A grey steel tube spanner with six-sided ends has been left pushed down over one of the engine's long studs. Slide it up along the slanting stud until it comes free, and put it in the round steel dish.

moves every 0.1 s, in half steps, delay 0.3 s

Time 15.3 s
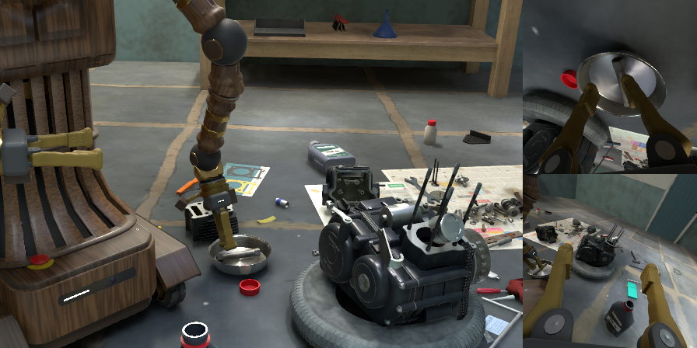C523 R440585477593507535536495407100e353520430 L484683581525593475471532590034e481562574

L487400513500500500525
L489422512
L492444509
L496468508
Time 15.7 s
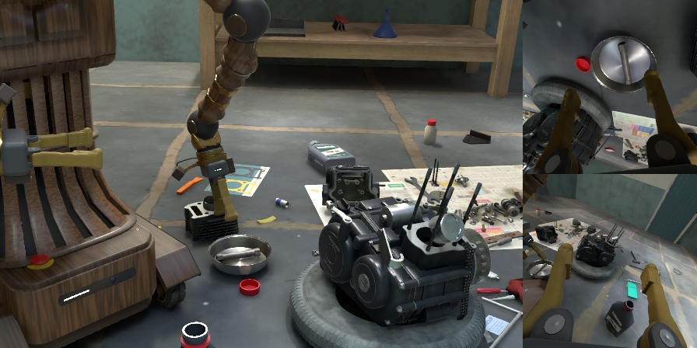C523 R440585477593507535536495407100e353520430 L483664582525594475471532590099e492549570

L497484503
hold
hold
hold
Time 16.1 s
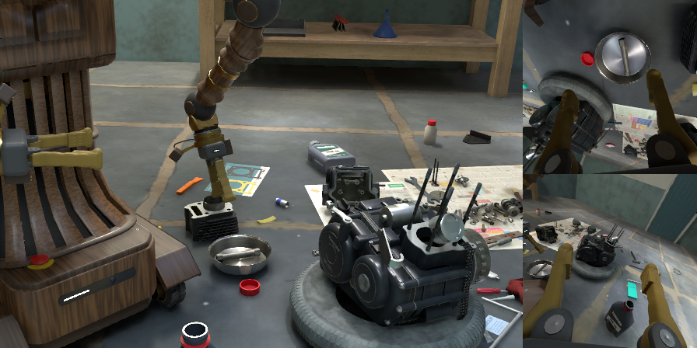C523 R440585477593507535536495407100e353520430 L481655584525594475471532590100e497542570

hold
hold
hold
hold
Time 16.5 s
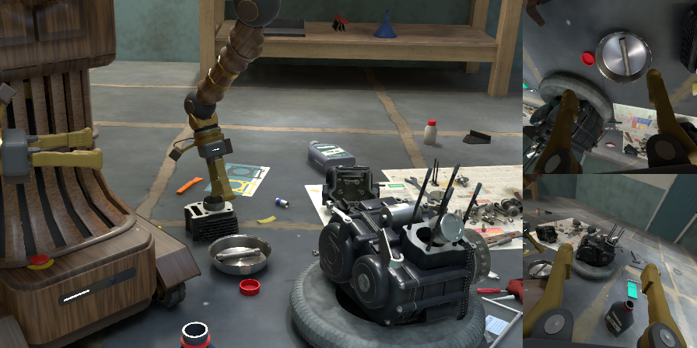C523 R440585477593507535536495407100e353520430 L481655584525594475471532590100e497541570

hold
hold
hold
hold
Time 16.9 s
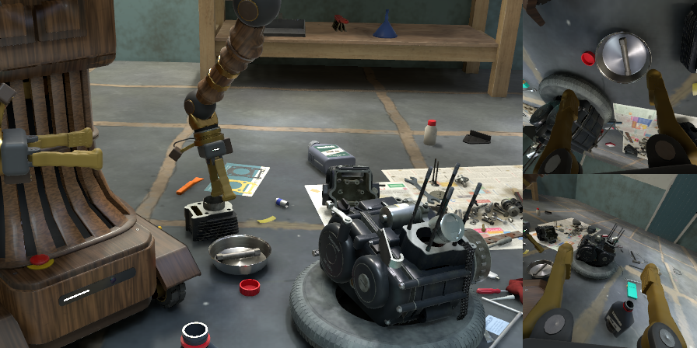C523 R440585477593507535536495407100e353520430 L481655584525594475471532590100e497541570

hold
hold
hold
hold
